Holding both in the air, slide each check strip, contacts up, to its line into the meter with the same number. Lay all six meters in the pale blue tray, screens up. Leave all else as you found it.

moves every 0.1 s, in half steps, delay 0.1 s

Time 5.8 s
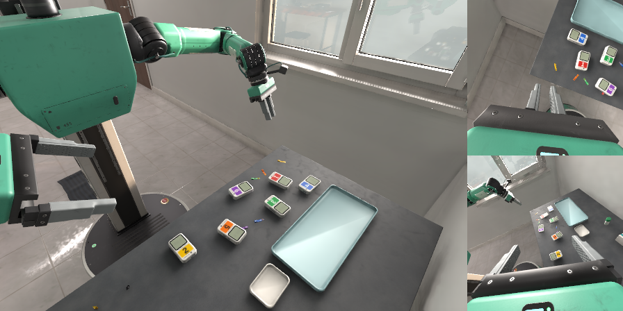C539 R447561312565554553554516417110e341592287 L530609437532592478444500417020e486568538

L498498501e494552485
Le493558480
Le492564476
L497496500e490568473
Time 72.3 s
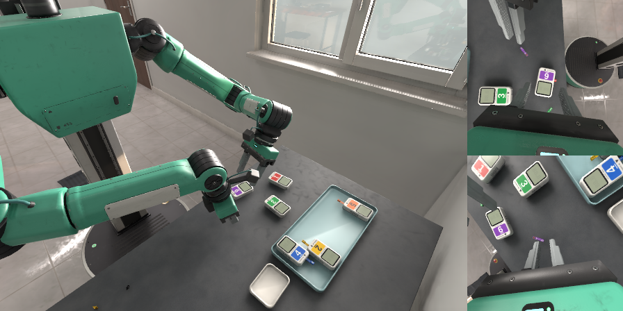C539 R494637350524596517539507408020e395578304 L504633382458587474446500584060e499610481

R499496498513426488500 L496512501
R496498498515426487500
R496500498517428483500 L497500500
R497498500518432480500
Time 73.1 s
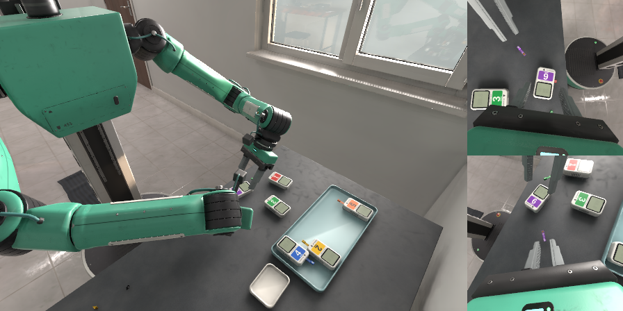C539 R494637349508583555598502483020e397584309 L504636382457586473446500584060e497611482

R497498500504490495500
hold
hold
hold
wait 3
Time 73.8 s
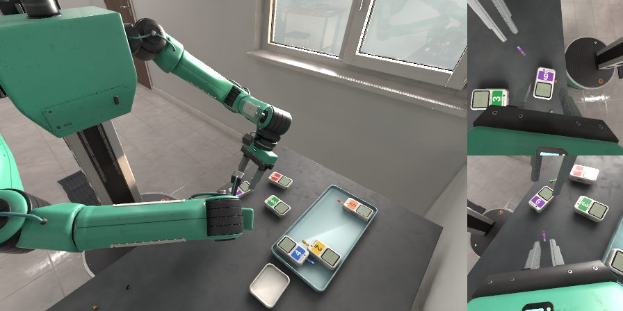C539 R494637349506582557599500489020e397585310 L504636382457586473446500584060e497611482

R498508514 L500508500500502500500
R497518527500498500500 L500518500
R497524527 L500522500502502499500
R498524518 L498522501
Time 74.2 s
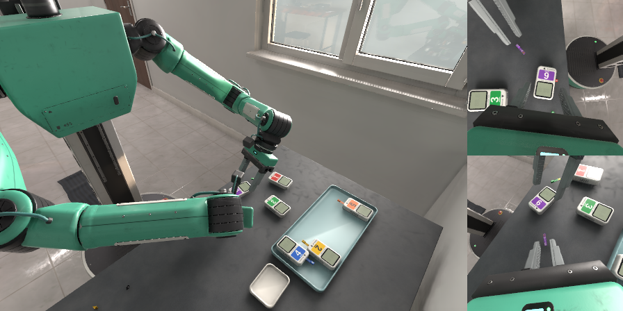C539 R495640352506582557600500490020e398586311 L504639382457586474447500585060e497611482

R497522510 L497520500
R497514502 L497514500
R496506501 L497506500
R496504501 L497502500
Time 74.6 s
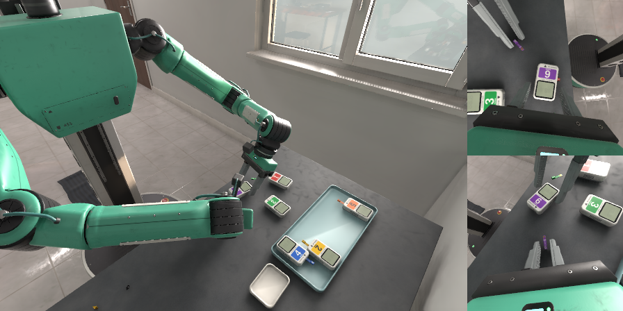C539 R495645354506582557600500490020e398588313 L504643382457587474448499585060e496612482

hold
hold
R497502500500500500480 L498498501500500500470
hold
R498502501
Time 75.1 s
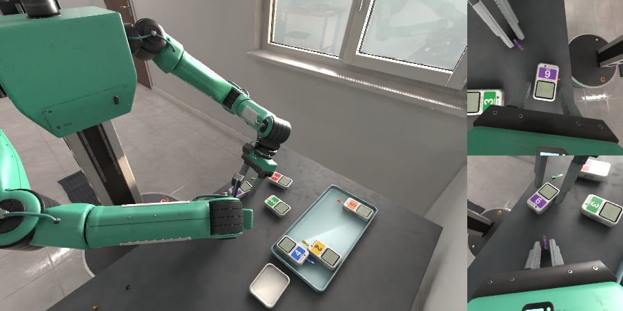C539 R494645354506582557600500490008e398588313 L504643382457587474448499585050e496612482

hold
hold
hold
hold
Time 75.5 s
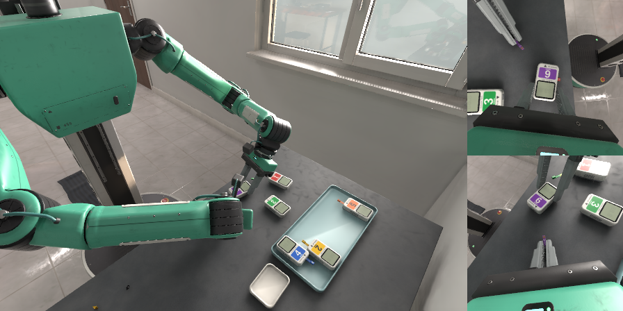C539 R494645354506582557600500490005e398588313 L504643382457587474448499585044e496612482

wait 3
R498488501
R498470501 L498496501
R496444498497502500500 L498484501499500498500
R496426491493508497500 L499468498
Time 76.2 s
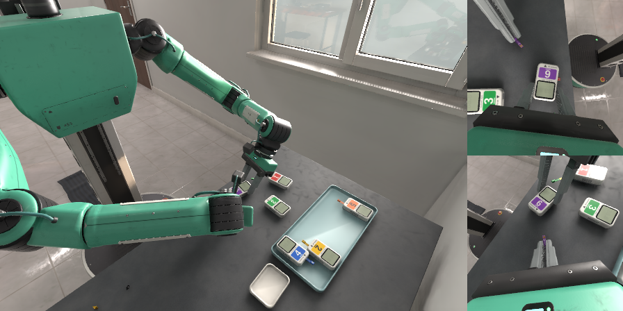C539 R495640354506582557599500490005e398587312 L504643382457587474448499585044e496612482

R496428474484522492500 L498444494499500498500
R494438455478536486500 L501428484496498495500e515488477
R492454444479544481500 L509430451489490488500e512496459
R492466441482546478500 L519444420483484483500e509500444
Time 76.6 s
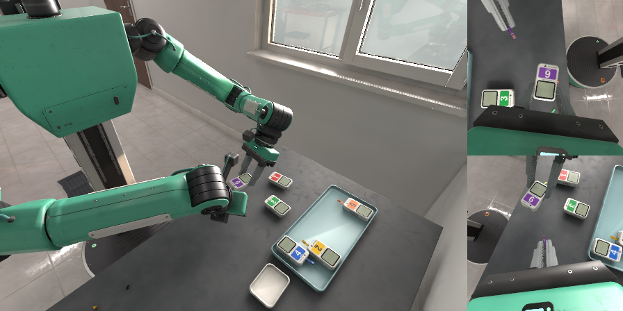C539 R494625345527588540593487466005e388578299 L505629377462587469445506583044e499610478

R493470439490548475500 L524458404479482481500e504504438
R496472439497546472500 L525470401474482482500e498510442
R499476451503540473500 L523478412476486483500e494512450
R505480469505530479500 L518482433480488490500
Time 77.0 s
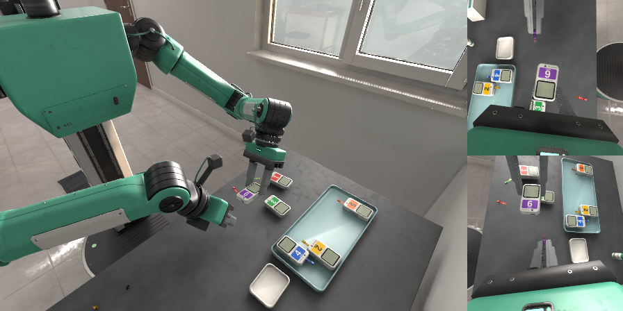C539 R494620333552582524575470441005e377577292 L510622358477585453438524574044e500611468

R511488492503518488500 L512488455485492493500
R513496508 L507494475491494494500
R510498510 L503496488
L499498496
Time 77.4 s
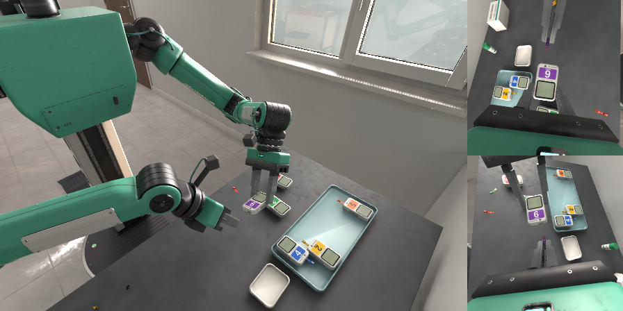C539 R496618332561577520565466432005e374579291 L513620349484582445435534568044e499612462

R498498501
L497498500
hold
hold
hold
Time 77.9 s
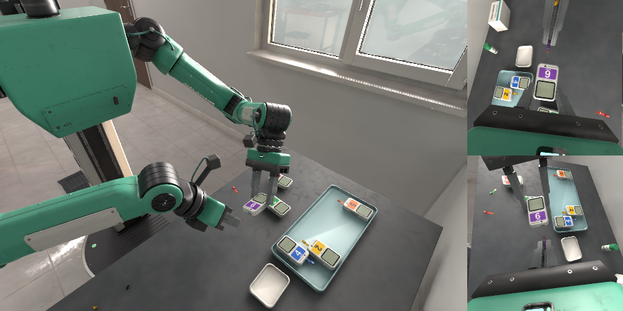C539 R497618332561577520565466432005e374579291 L513621349484582445435534568044e499612462

R501498504
R505498506
R506500508
R506500508
R505500506
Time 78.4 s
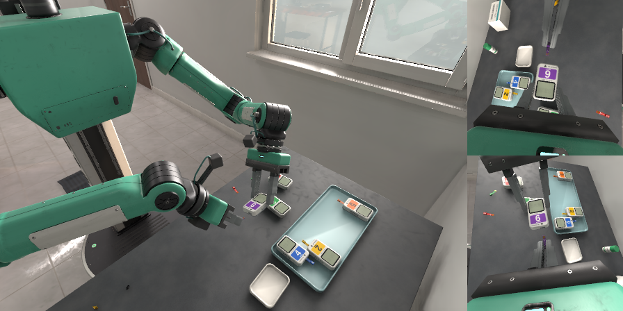C539 R498618333560577520566466432005e376579292 L514621349484582445435534568044e499612462

R504498505
hold
R500498503
hold
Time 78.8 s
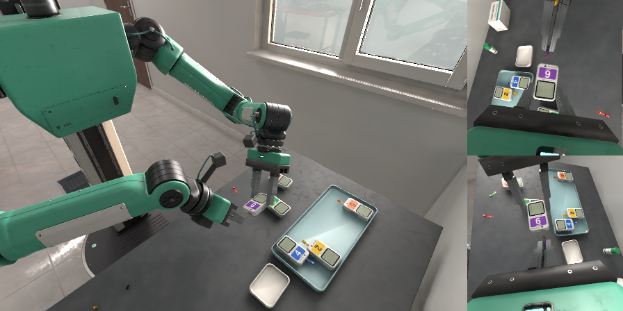C539 R499618334561577520565466432005e377580293 L514621349484582445435534568044e499612462

hold
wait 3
R500498503
R505498506
R506498508
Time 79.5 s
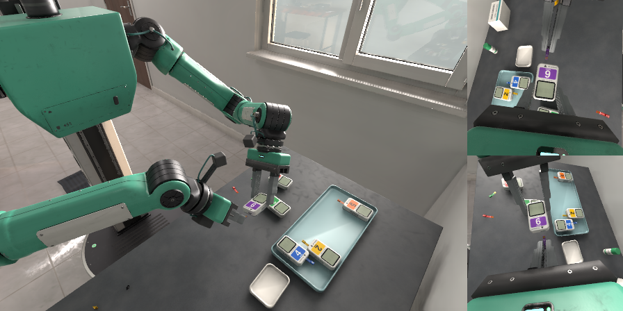C539 R500619335561577520565466432005e378580293 L513621349484582445435534568044e499612462

R504498505
R504498505
R503498508
R503498508
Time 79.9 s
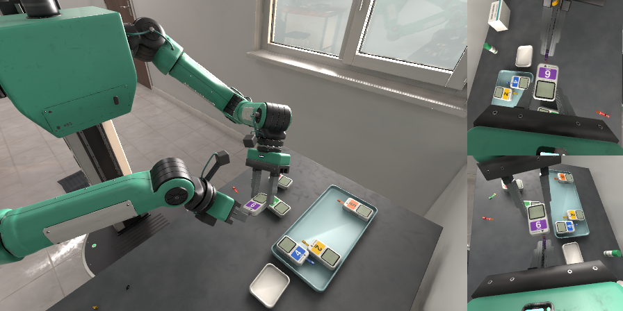C539 R501619336561577520565466432005e379580294 L514621349484582445435534568044e499612462

R502498506
hold
hold
hold
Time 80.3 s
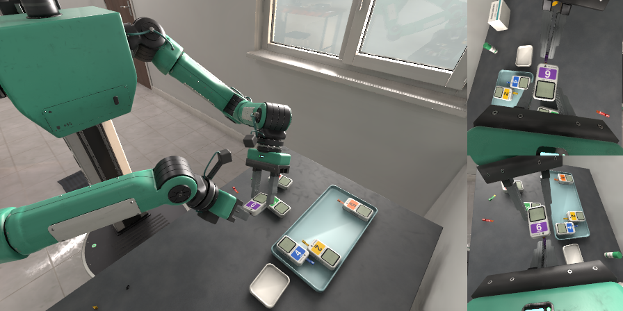C539 R502619337560577520565466432005e380580295 L514621349484582445435534568044e499612462

R500498503
hold
R498498501
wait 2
R501498504
R505498506
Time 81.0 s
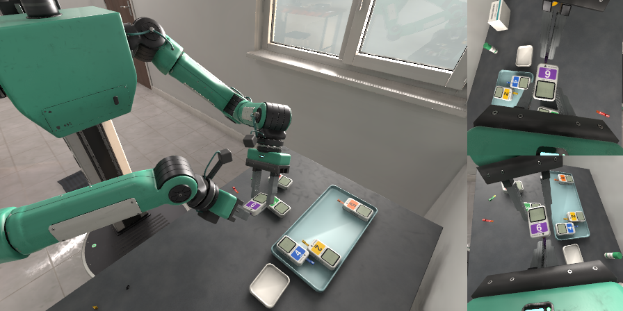C539 R502619337560577520565466432005e381580295 L514621349485582445435534568044e499612462

R506498508
R506498508
R502498506
hold
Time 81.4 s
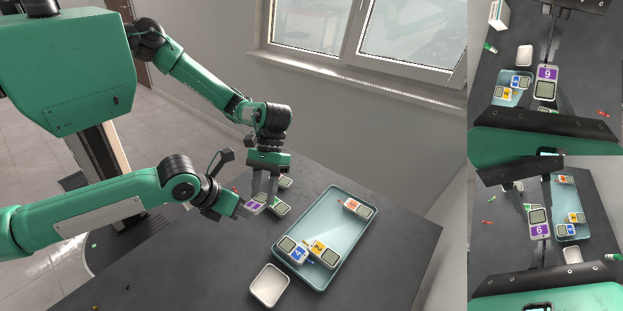C539 R504619338560577520565466432005e382580295 L514621349485582445435534568044e499612462

hold
R501498504500500497515
hold
hold
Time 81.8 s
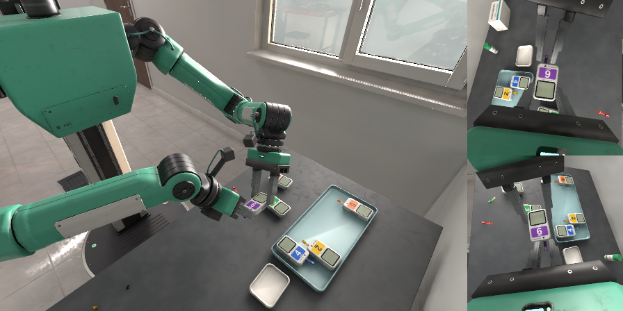C539 R504619339561577519565465432020e382580296 L513621349484582445435534568044e499612462

hold
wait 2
R487498492 L507498510
R476498483501502502500 L520498520500498500500
R466500487506514508500 L538500525504486502500
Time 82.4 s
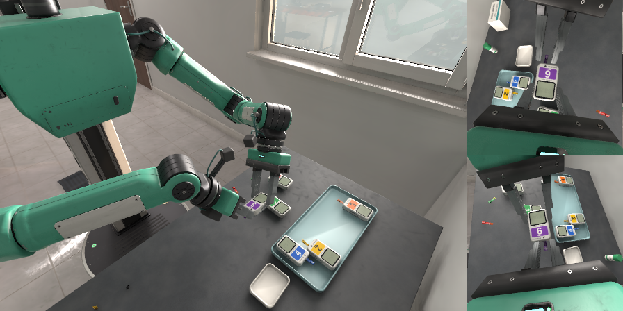C539 R503619338561577520565465432020e381580295 L514621350484582445435534568044e499612462

R462502505512530516500 L554502523511470505500
R472506533515546521500e516512516 L561504510516454506500e508492480
R485510558518556524500 L559506497518442504500e504494460
R493512572516562525500 L559506489515434504500e502496454
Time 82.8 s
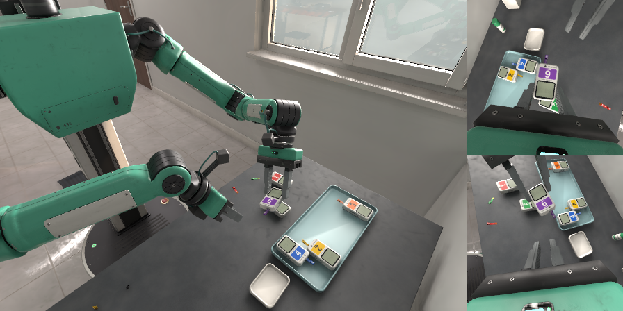C539 R496620341555583511547480414020e383582297 L527622354495586450417525551044e501610461

R494512573515564524500 L558504488512432503500
R492512575514566519500 L559504487505430504500
R491512573511568515500 L561506488501428504500
R494512573507570513500 L562506487495428506500
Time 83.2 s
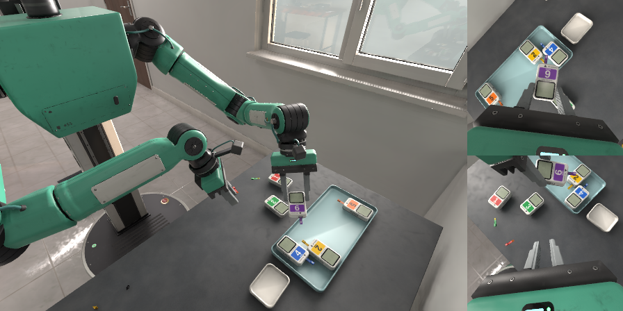C539 R495623357543590497502496400020e396586309 L541624351515590460402518504044e500609452

R494512573504570509500 L564506486486428508500e483510456
R494512573502570503500 L567508486481426508500e495500469
R492512575500572500500e557500575 L562512487480430510500e515478487
R492516575498572497500e561470567 L552520490480444507500e513482493
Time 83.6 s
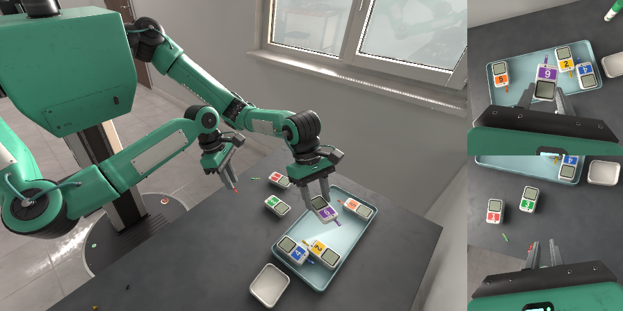C539 R494626374532592480450499413020e408589326 L556627348529589464414508450044e500608447

R495520568495568494500e558458564 L535530494484460504500e502494496
R494536546496548495500e542468548 L516530496491480501500e503498500
R494548526498528497500e521488532 L503520498497494500500e504496502
R495540511500514497500e506506518 L496510498e501498502
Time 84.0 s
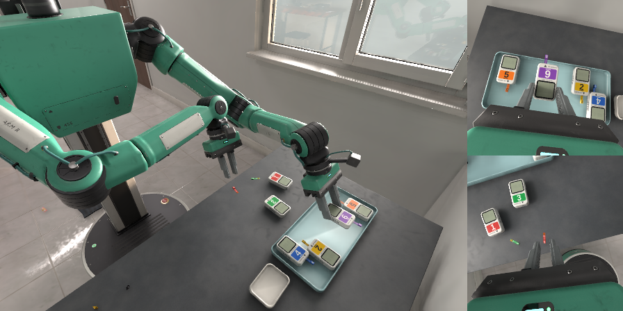C539 R494631386525591466420499440020e417582335 L562633347535587464428500430044e501607447

R496524505
R497510500 L497498500
R497504500
hold
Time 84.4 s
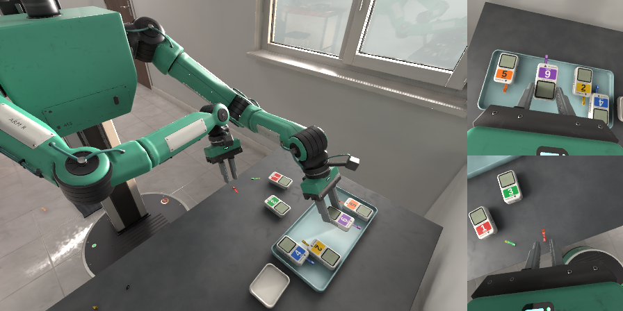C539 R493638387524590465417500445020e417583337 L562635347535587465429500430044e501607447

hold
R497498500
L496498501
hold
hold
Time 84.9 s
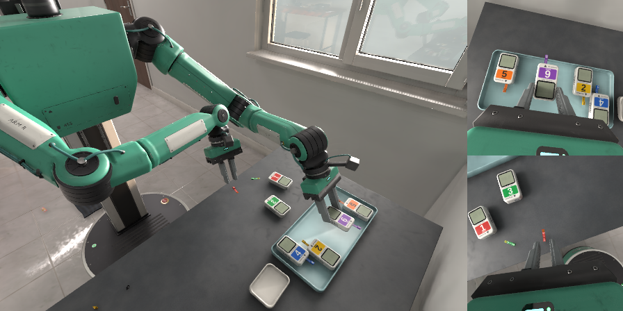C539 R493638387524591465417500445020e417584337 L562635347535587464429500430044e501607447

hold
L498506501
L501518502
L500526503500502500500
L498526501
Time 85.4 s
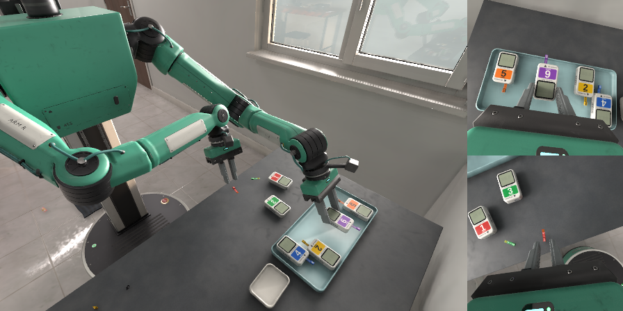C539 R493638387524591465417500445020e417584337 L563637347535587464429500430044e501608448

L497520500
L497514500
L498508501
hold
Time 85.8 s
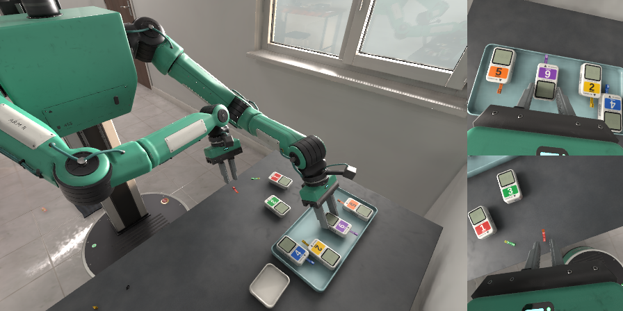C539 R493638387524591465417500445020e417584337 L563643347535587464428500430044e500609448

L496500501
L496500501500500500510
L498500501500500500507
hold
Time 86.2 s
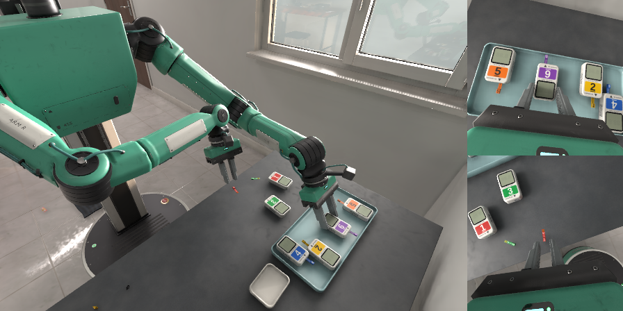C539 R493638387524591465417500445020e417584337 L563643347535587464428500430045e500609448

hold
hold
hold
hold
L497484500
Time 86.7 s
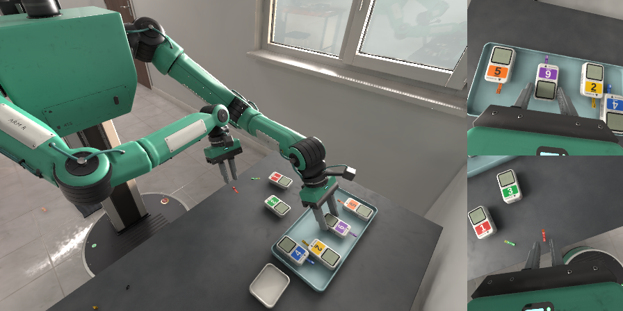C539 R493638387524591465417500445020e417584337 L563643347535587464428500430051e500609448

L496468501
L495446506501498502500
L489434515505498506500
L472442540514496517500
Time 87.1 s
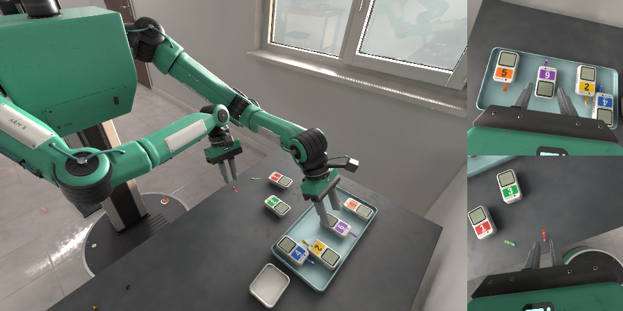C539 R493638387524591465417500445020e417584337 L562633349533588466429499430051e502606449

L456460569525494528500
L448478585533494535500
L444492587535494539509e524468520
L444500587538492542500e532454524
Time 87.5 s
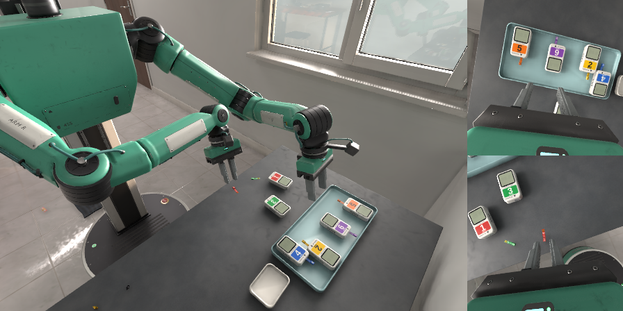C539 R493638387524591465417500445020e417584337 L553628363515597484431498427052e505602451

L448502585539492544500e534444523
L448504582540492542500e531444519
L452506577538494539500e525452514
L463520559529496533500e515470507
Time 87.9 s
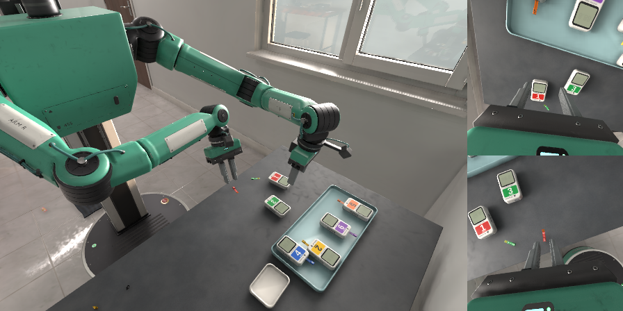C539 R493638387524591465417500445020e417584337 L542628381485598512436499423060e512592458

L476534539519496523500e507484503
L485534521511498512500e503492500
L492522506e502494496
L496512501e504492495
